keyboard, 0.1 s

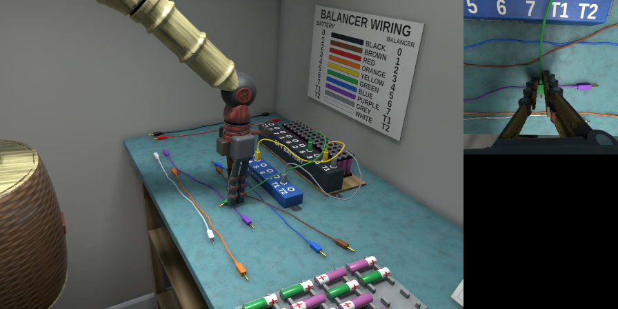R 3 554 854, -4 100 -3, 50 -1 -87, 11. Base. Camera 576, 0 45 89, 100 0 0

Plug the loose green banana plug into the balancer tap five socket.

> r7 x11
